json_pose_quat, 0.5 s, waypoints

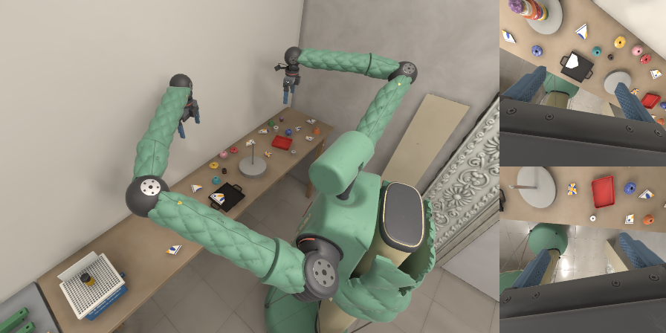R 430 -603 436, 0 0 -100, 0 -100 0, 110. L 752 -148 440, 0 0 -100, 0 -100 0, 110. Base. Camera 120 594 1139, 29 -64 -71, -91 -41 -1
{"right": {"position": [0.430, -0.603, 0.436], "rotation": [0.001, -1.000, 0.000, 0.001], "gripper": 0.110}, "left": {"position": [0.752, -0.148, 0.440], "rotation": [0.001, -1.000, 0.000, 0.001], "gripper": 0.110}, "base": [0.000, 0.000, 0.000]}

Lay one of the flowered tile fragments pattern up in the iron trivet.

{"right": {"position": [0.431, -0.602, 0.436]}, "left": {"position": [0.752, -0.148, 0.441]}, "base": [0.020, 0.145, -0.001]}
